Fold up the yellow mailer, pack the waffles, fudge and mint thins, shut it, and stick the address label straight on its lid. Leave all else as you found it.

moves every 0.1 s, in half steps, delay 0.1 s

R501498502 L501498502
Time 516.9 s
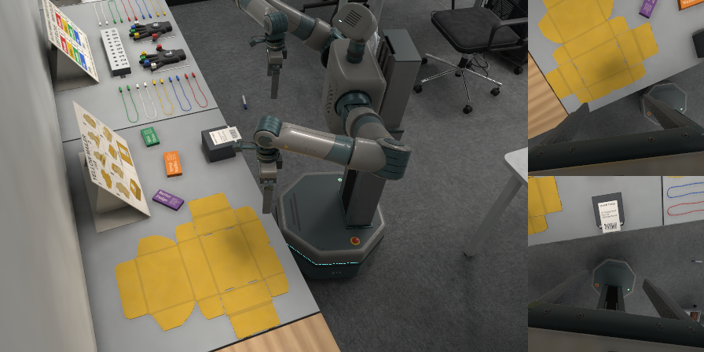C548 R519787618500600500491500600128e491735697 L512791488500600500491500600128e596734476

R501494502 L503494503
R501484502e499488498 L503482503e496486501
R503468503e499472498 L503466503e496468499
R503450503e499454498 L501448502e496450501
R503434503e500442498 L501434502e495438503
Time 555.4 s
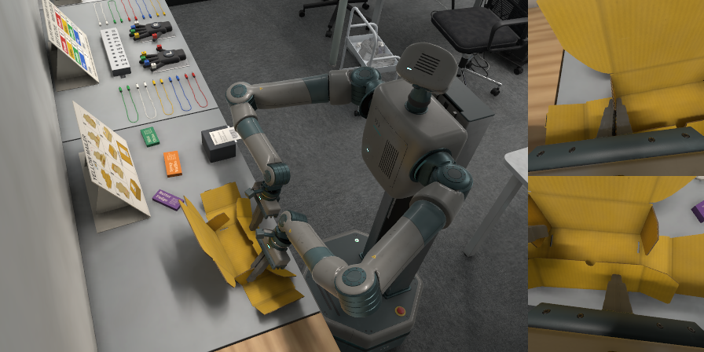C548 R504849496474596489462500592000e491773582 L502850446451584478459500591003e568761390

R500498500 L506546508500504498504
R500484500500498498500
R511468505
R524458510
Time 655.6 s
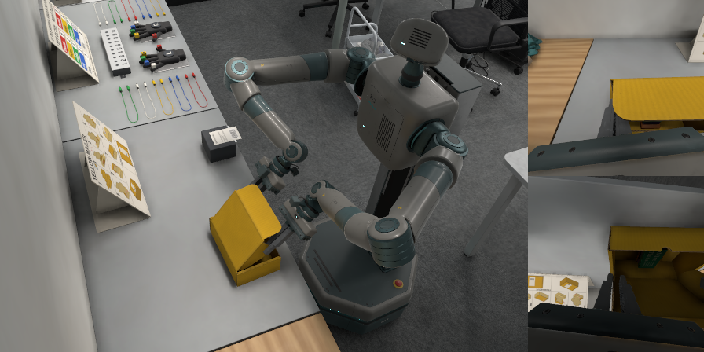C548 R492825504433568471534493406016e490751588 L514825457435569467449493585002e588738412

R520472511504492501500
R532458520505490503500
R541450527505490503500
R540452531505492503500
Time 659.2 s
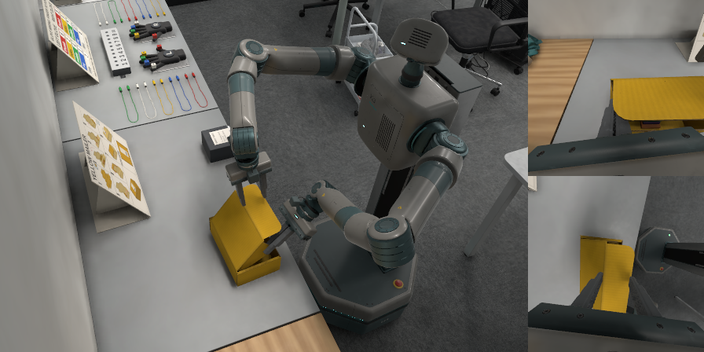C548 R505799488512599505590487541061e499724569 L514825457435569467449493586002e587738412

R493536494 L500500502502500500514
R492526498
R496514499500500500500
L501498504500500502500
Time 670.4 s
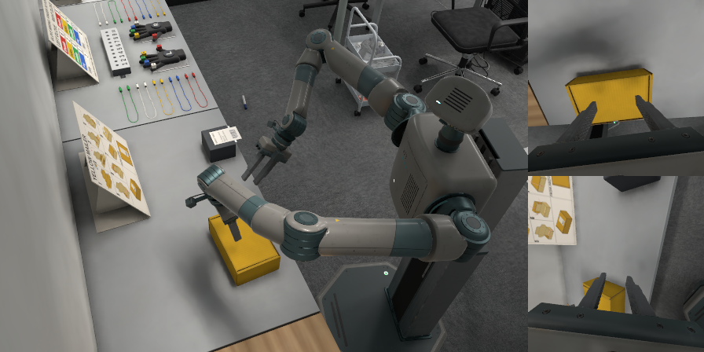C548 R500831536444577468575563521047e564749632 L487822477518598509454500589090e534737412

hold
hold
hold
R498504524499498504500e528522519 L499498504500502500500
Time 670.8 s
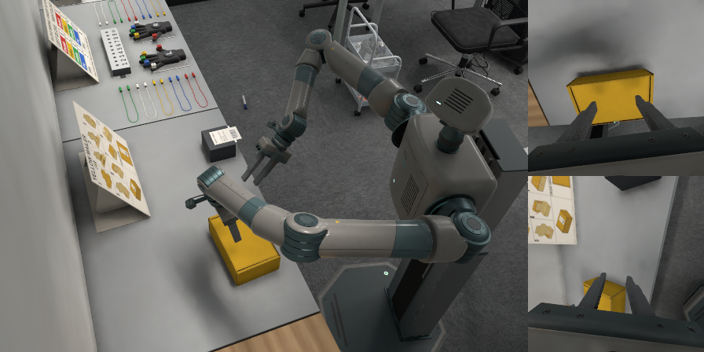C548 R500831535444577468575563521047e564749632 L487822477518598509454500589090e534737412

R493510552496498509497 L494498507
R488516590494496515500
R486518616491494520500 L499496506
R487516635490492524500
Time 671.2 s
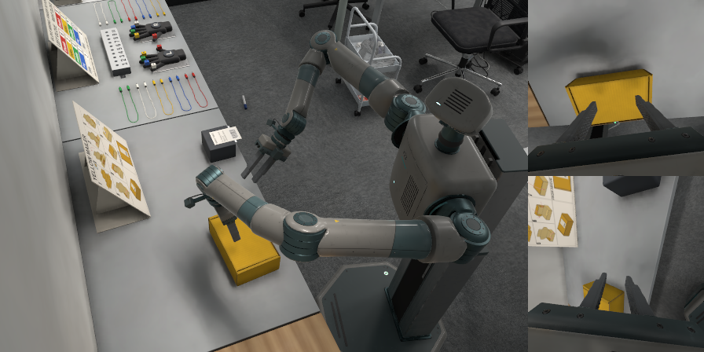C548 R498833543442574466571567521044e576753639 L485822478519598509455500589090e534738414

R491512642489492528500
R497502646488492530500
R502496641488492530495
R506490615489492526500
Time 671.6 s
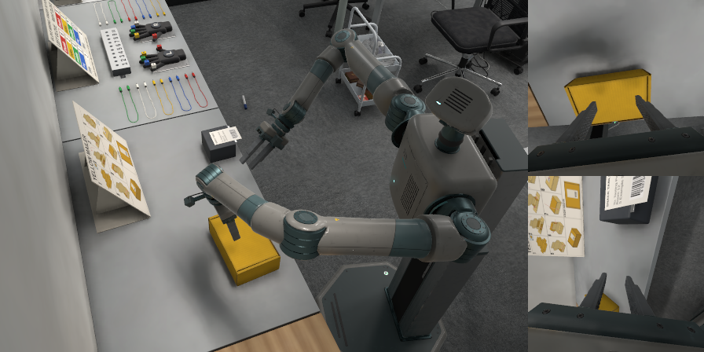C548 R496835565434562459560577519044e598756648 L486821478518598509455500589090e534738414

R508490582493494521500
R509488556494496515500
R508488541495496511500
R507488537498498510500
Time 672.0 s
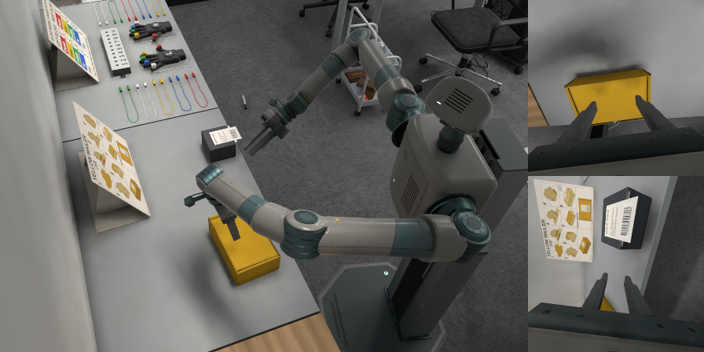C548 R497833578429553454551584517039e608757650 L486821478518598509455500589090e534738414

R510490535497498512500 L502498499
R510490535495498511500
R511488548494496515497
R515486574490492524500
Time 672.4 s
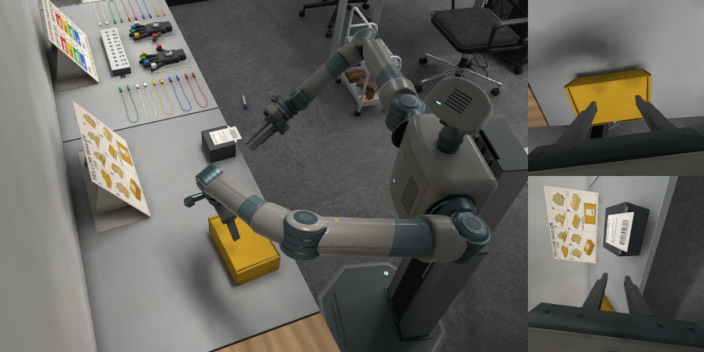C548 R498832584427548452546587516039e614758651 L486821478519598509455500589090e534738414

R514488600486490532500
R503498622483488535500e498510500
R487506627485490533500e447488497
R473512617489494528500
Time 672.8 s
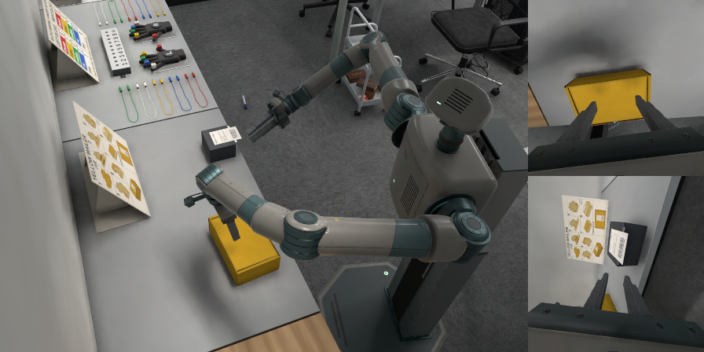C548 R499832599424533444532594512036e617760651 L486821478518598509455500589090e534738414

R469512591495496521497
R478506556497498514497
hold
hold
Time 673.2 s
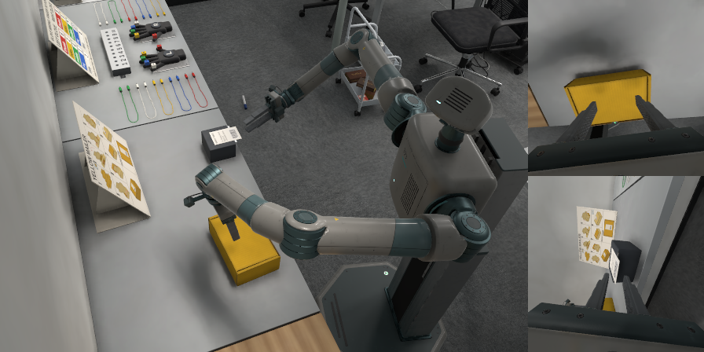C548 R494834613423522441522597509033e606758649 L485822478519598509455500589090e534737414

hold
hold
hold
hold
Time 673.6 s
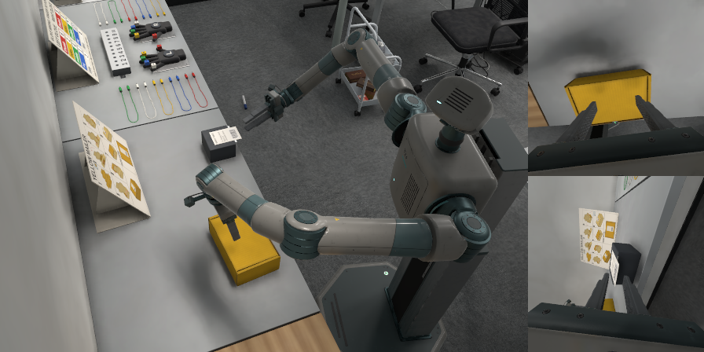C548 R494834613422522441521597508033e605757649 L485821478518598509455500589090e534737414

hold
hold
R489502487e473502493
R473506477500500500495e455504489
R461510468e444506486
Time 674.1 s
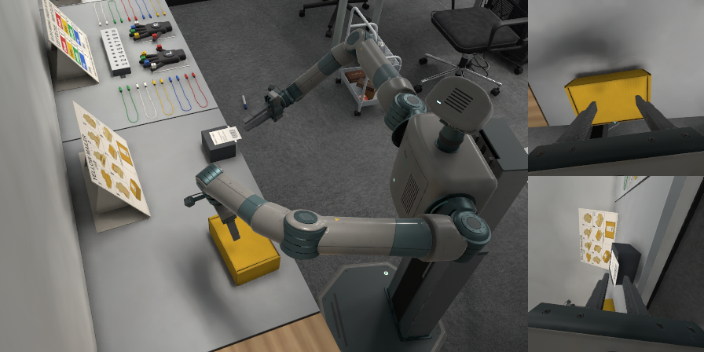C548 R492835612422522441521597508028e603758649 L486821478518598509455500589090e534738414

R457512467500500500496e446510485
R461510468
R466508471
R477504478
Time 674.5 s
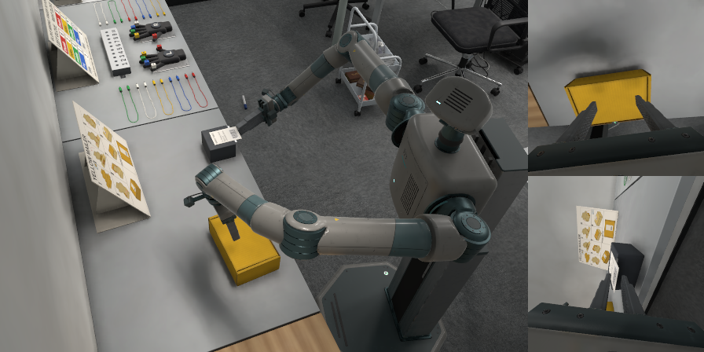C548 R486837607422522441521597508024e596759647 L485821478518598509455500589090e534737414

hold
hold
R500496498500500500493
R502496499
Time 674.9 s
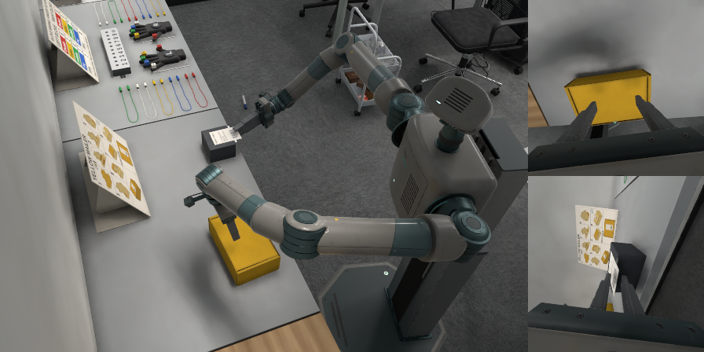C548 R484837606422522441521597508017e594759646 L485821478518598509455500589090e534737414

R502496499500500500493
hold
R502496499500500500497
hold
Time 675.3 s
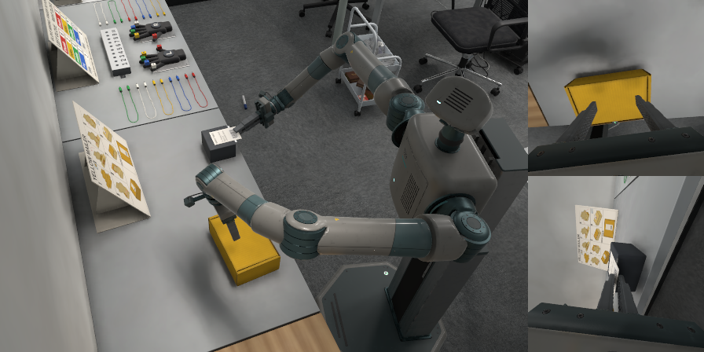C548 R484837606422521441521597508004e595759647 L486821478518598509455500589090e534737414

R502498499502500500497
R499488498e508504500
R497482497
R493456494
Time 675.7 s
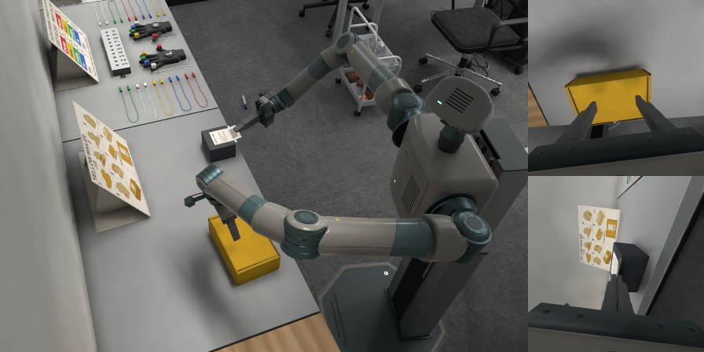C548 R484836606422521441520598508000e596760647 L486821478518598509455500589090e534737414

R487430493500502498500
R483410492
R486412490
R491434496
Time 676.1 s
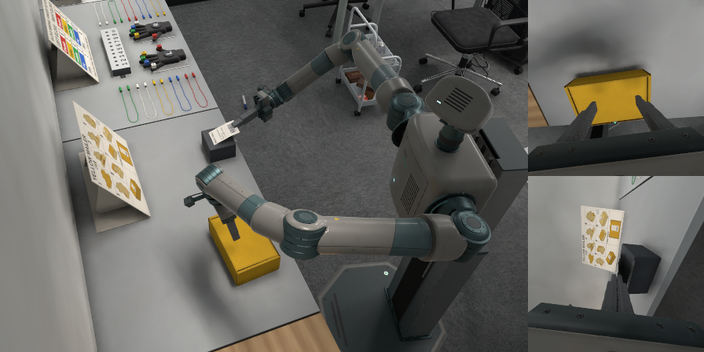C548 R481825605422522441521597508000e602757649 L485822478519598509455500589090e534737414

R497460497
hold
hold
hold
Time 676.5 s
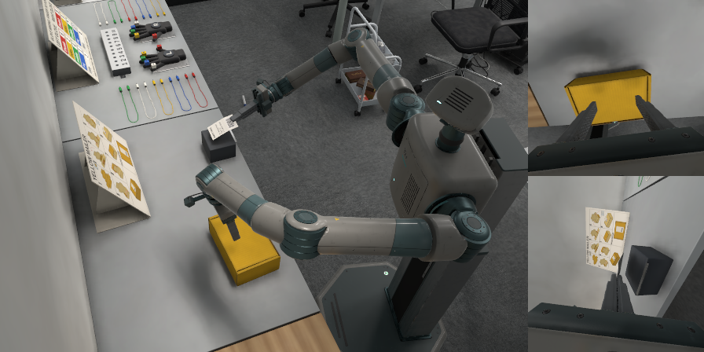C548 R481820605422522441521597508000e604757649 L485821478518598509455500589090e534737414

hold
R507496471 L499492498
R513496441500498502500 L494488499
R518494402
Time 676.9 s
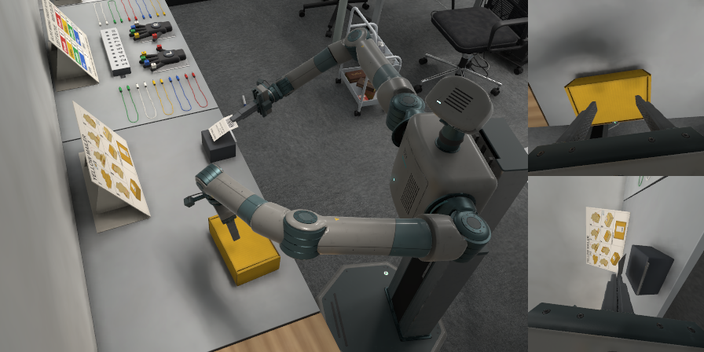C548 R481820602422521441521597508000e604757649 L485821478518598509455500589090e534737414

R525492376500496502500 L498492500
R527490358
R528490353500496502500
R529490349500496502500 L502498499
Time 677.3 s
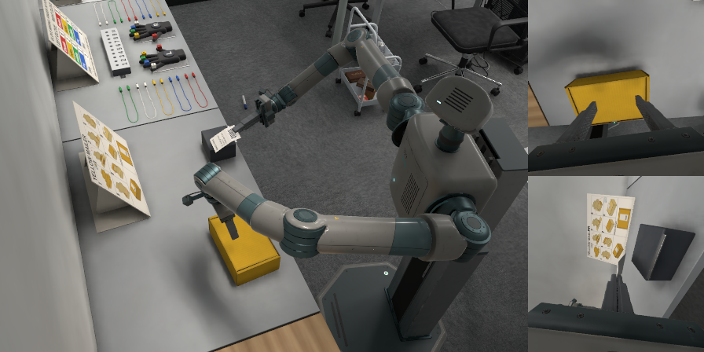C548 R485819583422520440520598508000e603757649 L484820478519598509455500589090e534737415

R529492349
R531494349500496502500e445510488
R531494349500496502500e433512481
R529494349500496502500e419512476
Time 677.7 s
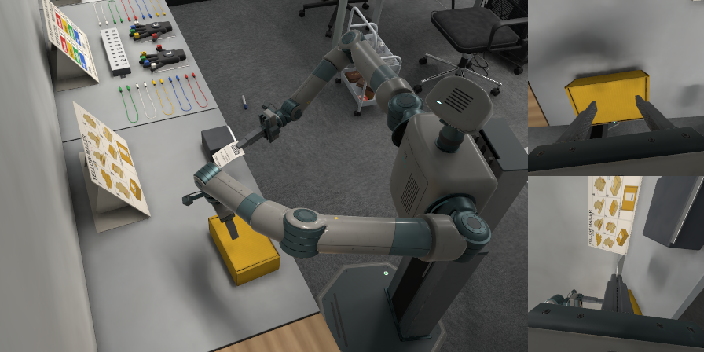C548 R489818560423519439518598507000e596759647 L484820478519598509455500589090e534737415

R529496349e409514469
R529498349502496500500e397514460
R529500349502496500500
R529498351501496502500
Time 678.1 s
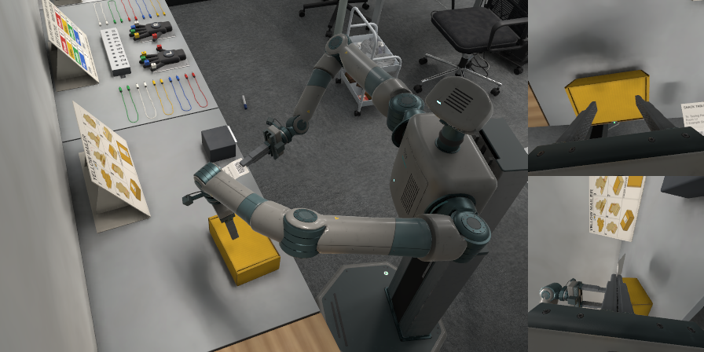C548 R494818537424519437518598508000e582761642 L484820478518598509455500589090e534737415

R529500351500496502500
R529500351e370526418
R529502349500496502500e367530405
R529502349e369534395
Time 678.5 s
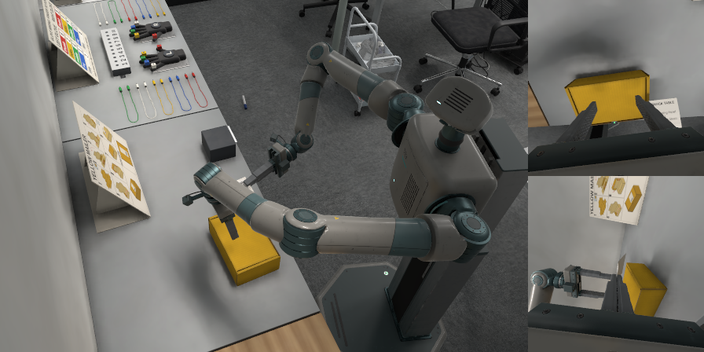C548 R498818514425517436517598508000e563764630 L484820478518598509455500589090e534737415

R528502353500496502500e379538390
R527500367e394536389
R524500388
R519500424
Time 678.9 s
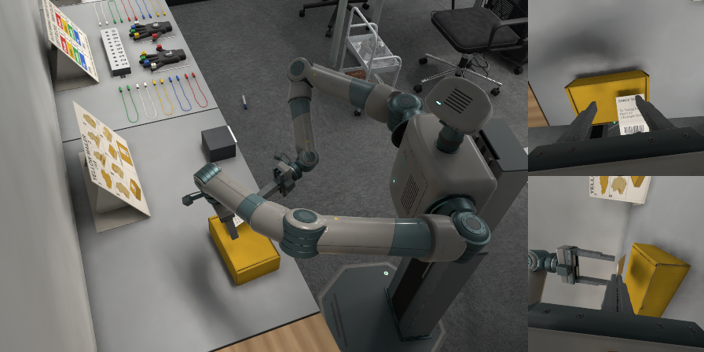C548 R502818493426517435516598508000e546770613 L484820478519598509455500589090e534737415

hold
R506498483
hold
hold
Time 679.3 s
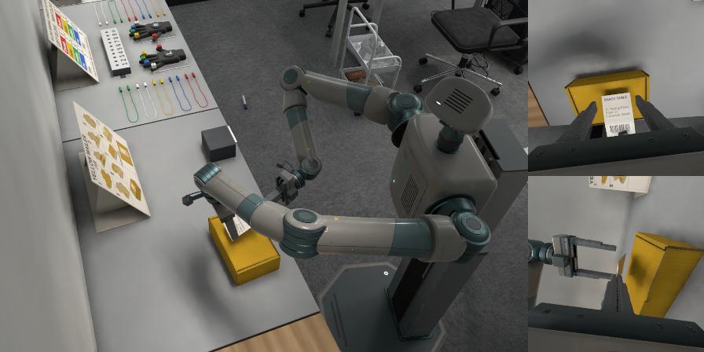C548 R503819489426517435516598508000e542772609 L484820478518598509455500589090e534737415

hold
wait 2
R497518497 L504512499500500500493
R493538494 L504526499
R495554495 L506540500
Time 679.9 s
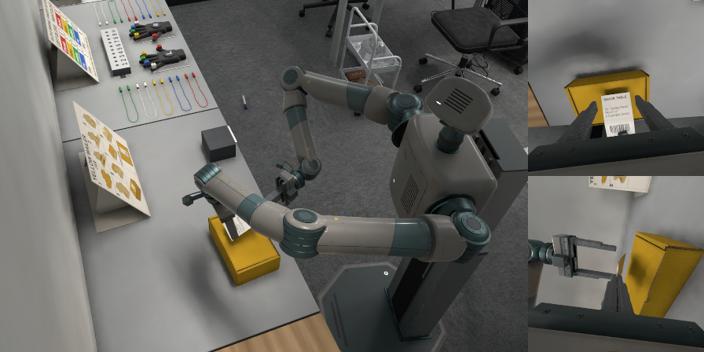C548 R503821488426517434516598508000e542773608 L485822478519598509455500589083e534738415

R501558496 L506546500500500500493
R506554500 L506548501
R512548503 L508546502500500500493
R510532502 L508542502
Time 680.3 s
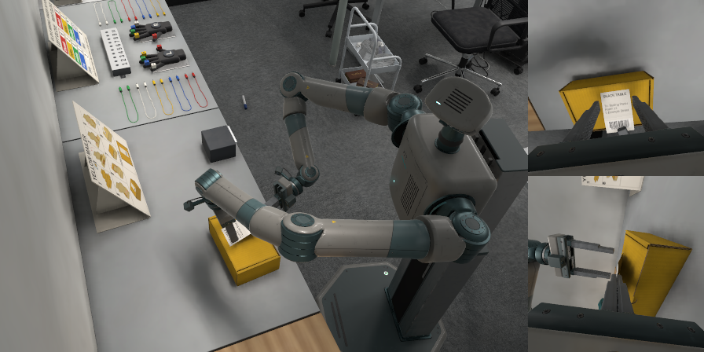C548 R503829488426517434516599507000e543779607 L485829479519598509455500589069e533743415

L506538500500500500493
L506534500e497522512
R502502499500500500512 L504528499500500500493
L502516499
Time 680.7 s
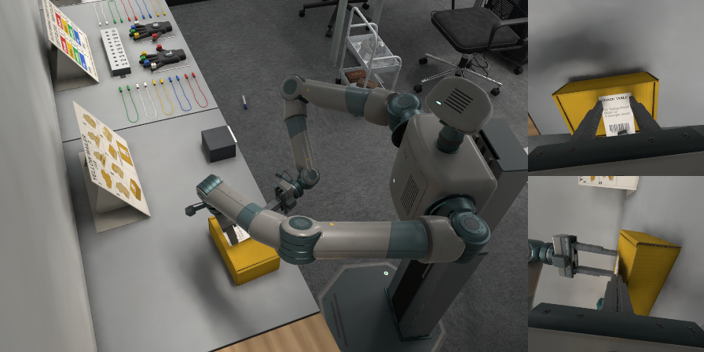C548 R503832488426517434516598507009e543781607 L486835479519598509455500589055e533746416

L502508499500500502493
hold
R502498500 L503508497500500500493
R517492513
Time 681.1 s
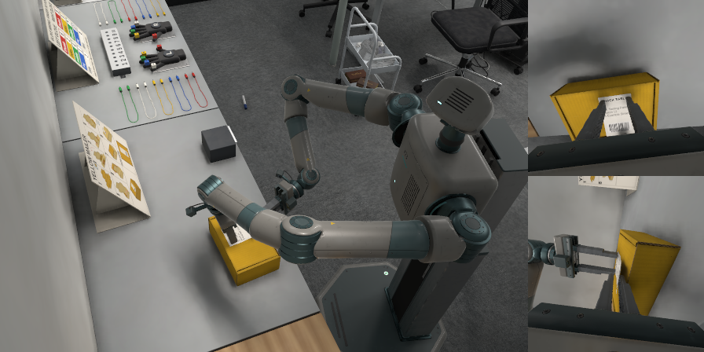C548 R503832488426517434516599507013e544781607 L485835479518598509455500589042e533746416

R535488525 L503508497500500498493
R549488535504500493503
R555492534508500485496e518468535 L505508497500500500493
R548498524513500474494
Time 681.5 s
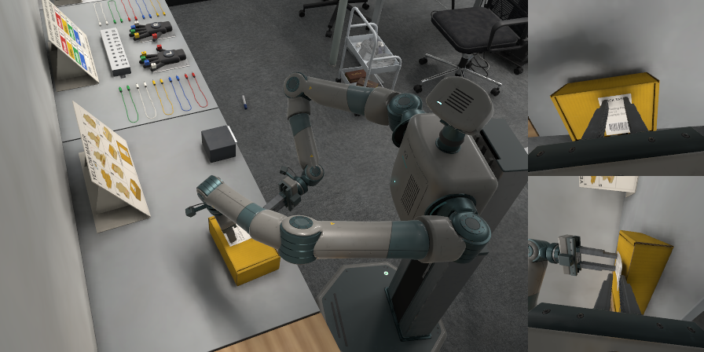C548 R509831493427520435518598509007e547779612 L485835479519598509455500589029e533746416

R540504512517500465500 L505508497500500500493
R534508502521500458500
R532512498521500456497 L502508499500500500497
R530522497521500456500
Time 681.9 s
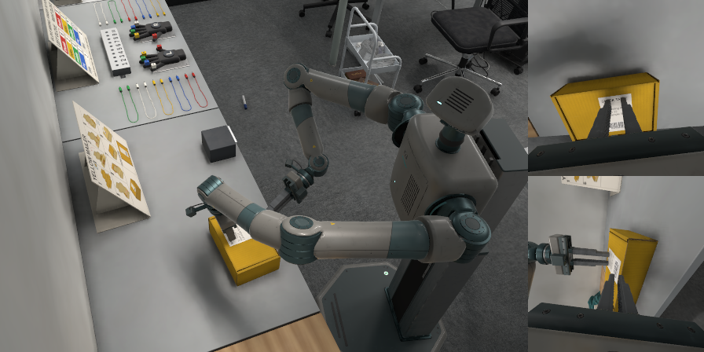C548 R515832495432539438537591518008e544769612 L485835479518598509455500589021e533746416

R524532496520500460500
R512544495515500471497
R498552491 L506508500
R484546490 L517508504
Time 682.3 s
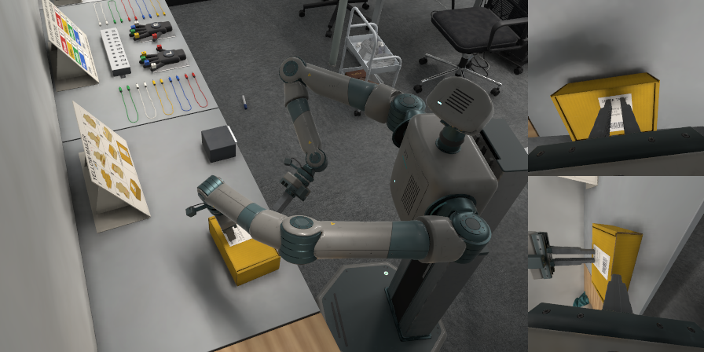C548 R517837494441556442552582526000e540762607 L485835479518598509455500589021e533746416

R478532488 L530508512
R482514489 L543510517
L550510521
L554510522
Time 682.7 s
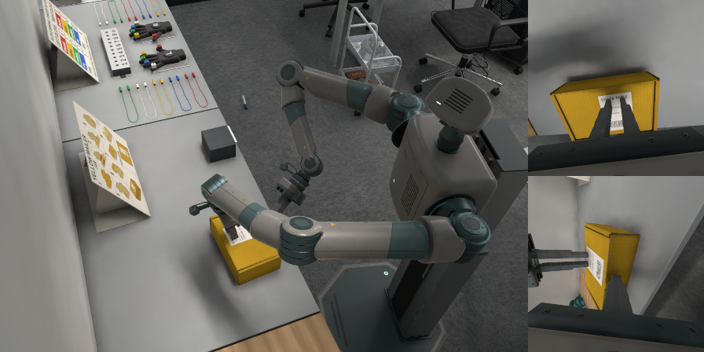C548 R514841493441557442553581526000e538764605 L489835481517598509455500589020e533744414

L556510524
L556510524e500498498
L556510524e500498502
L556510524e499498504
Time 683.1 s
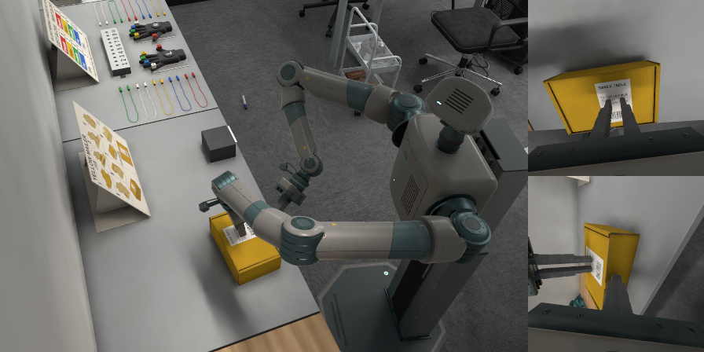C548 R514842493441557442553581526000e538764605 L496835484517598509455500589020e534742413

L556510524e499500504
L556510522e500502500
L554512522e500504502
L542510515e500504502
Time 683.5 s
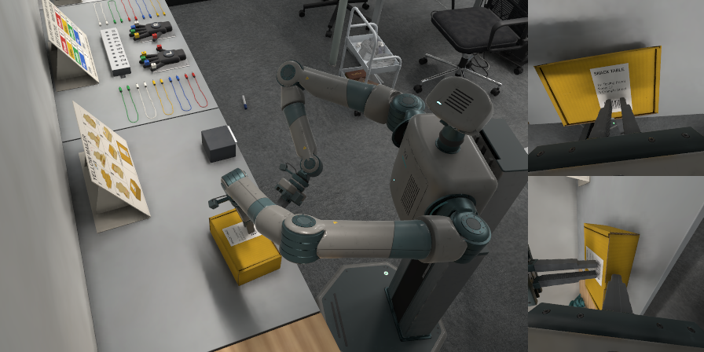C548 R514842493441557442553581526000e538764605 L503835488517598509455500589020e534740413

L529510509
hold
hold
hold
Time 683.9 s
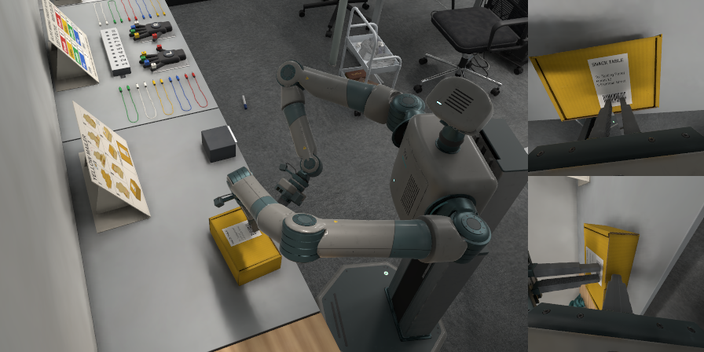C548 R514842493441557442553581526000e538764605 L505836489517598509455500589020e534739413

hold
R512494503 L506488500
R522488512500500500510 L506466491501502496509
R525480525500500500508 L512446468
R521474540500500500511 L517430438502500499512e516452434
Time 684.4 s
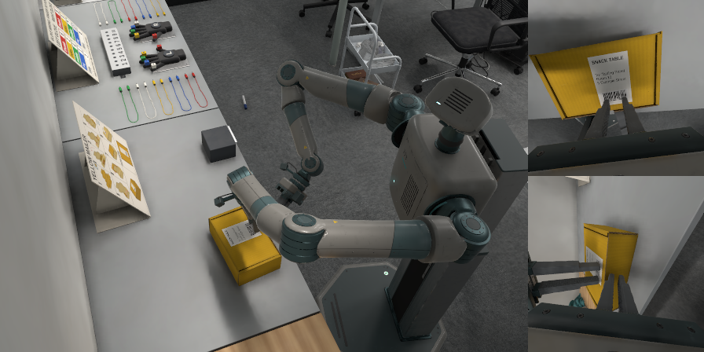C548 R516841494441557442553581526010e539764607 L506833488518598509456500590029e534738412

R508468560 L531428409
R495462579500500500531 L535430391500500500511
R483460595 L538434382500500500500
R479458602500500500515 L539436378500500500511
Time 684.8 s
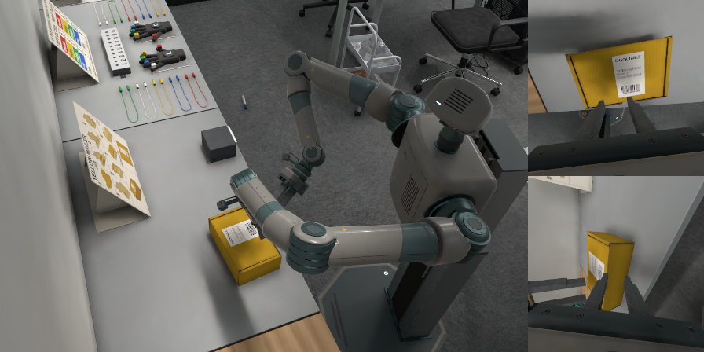C548 R516836505441557442553581526037e548757618 L511822473518598509455500590052e539729397

R476456605 L541436378e551456385
R479456602500500502508 L540438380500500500507
R482462590 L537442392
R484468572 L531452409499500498500
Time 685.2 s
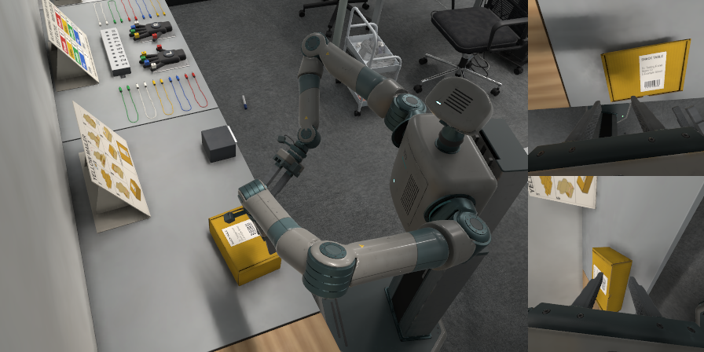C548 R512829521441557442552581526060e565749633 L517813455517598510455499589070e548722379

R490480547500500500500 L521468439
hold
hold
R500498502
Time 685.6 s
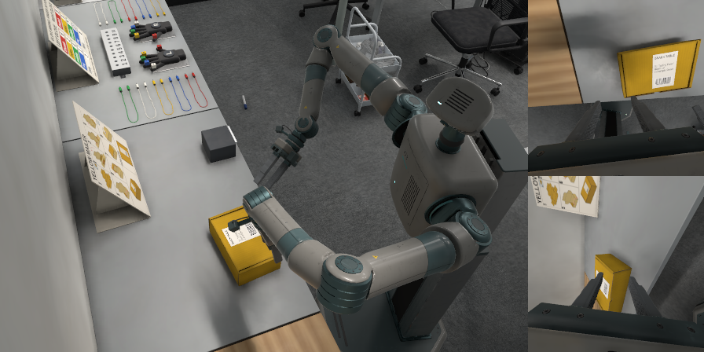C548 R510827527441557442552581526060e572747637 L519809448519598509455500589070e552721373

hold
hold
hold
hold
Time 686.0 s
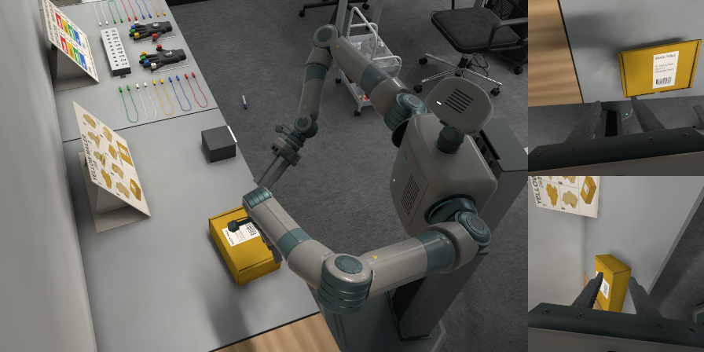C548 R510827527441557442553581526060e572747637 L519809448519598509455500589070e552721373

hold
hold
hold
hold
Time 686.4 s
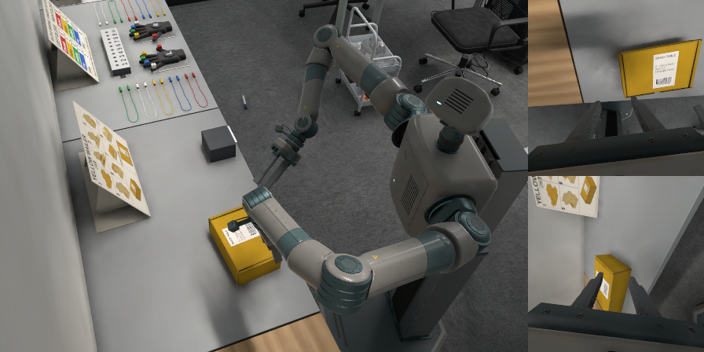C548 R510827527441557442553581526060e572747637 L519809448519598509455500589070e552721373

done
